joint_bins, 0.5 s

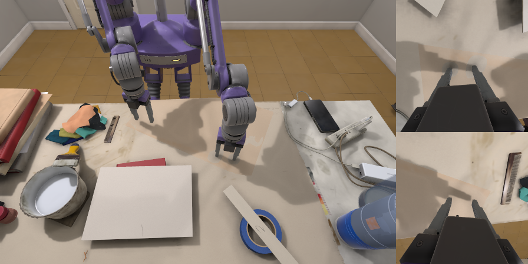R joints -16 24 131 -3 82 30, 414 -44 31, 0 0 -100, -24 -97 0, 50. L joints 8 44 116 1 82 -22, 571 259 13, 0 0 -100, -24 -97 0, 50. Torso joints 273. Camera 889 144 629, -56 3 -83, 3 100 1

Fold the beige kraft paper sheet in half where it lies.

128 136 138 128 128 128 159 128 129 128 128 128 128 159 128
